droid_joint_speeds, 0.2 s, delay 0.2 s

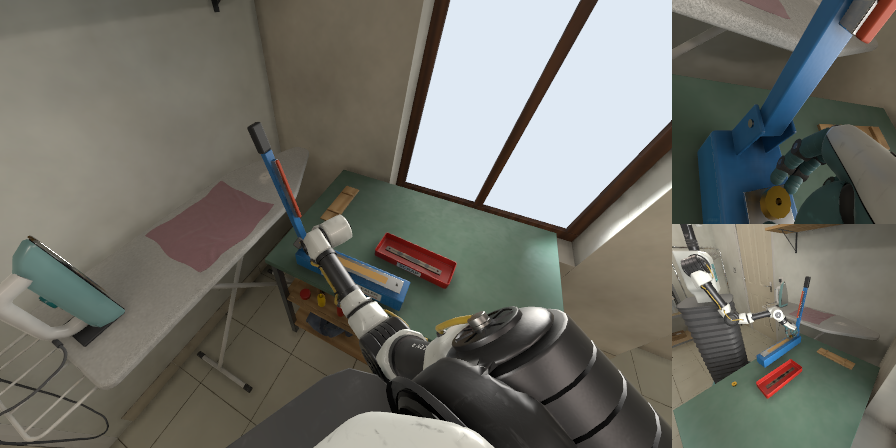R joints 17 6 80 -1 -62 11, 542 -295 97, -1 0 -100, 98 -18 -1, 31, tips 14 23 124, 24 69 125, 6 69 125, -10 42 61, -22 40 55. Torso joints 449. Base. Head -33 46. Camera 59 -47 793, 58 -37 -72, -54 -84 0

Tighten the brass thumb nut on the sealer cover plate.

[0.45, 0.31, -0.58, 1.36, -0.57, -2.06, 0.68, 0.000, 0.000, 0.000, 0.000, 0.000, 0.000, 0.000, 0.000, 0.000, 0.000, -0.004, 0.009, -0.001, -0.001, 0.006, 0.000, 0.000, 0.000, 0.00, 0.00, 0.00]
